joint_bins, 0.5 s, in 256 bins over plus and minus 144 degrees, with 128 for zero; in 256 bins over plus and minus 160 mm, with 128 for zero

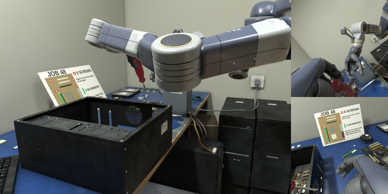R joints 81 60 -78 125 46 -73 93, 481 -249 253, 38 56 -73, 74 -66 -12, 47, tips 15 16 125, 24 78 125, 6 78 125, -10 40 66, -22 39 60. L joints 14 81 -70 53 139 -72 -73, 531 -93 332, -12 -58 -81, 19 79 -59, 22, tips 13 -30 124, 21 -65 125, 6 -69 125, -12 -57 120, -28 -65 109. Torso joints 664. Base. Camera 341 743 411, 19 -95 -24, -98 -19 -2

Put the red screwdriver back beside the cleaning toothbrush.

132 126 120 133 114 140 118 124 128 128 128 128 128 128 128 128 128 128 128 128 128 128 128 121 113 137 122 129 130 114 18 128 128 128 128 128 128 128 128 128 128 127 129 128 128 128 128 128 128 128
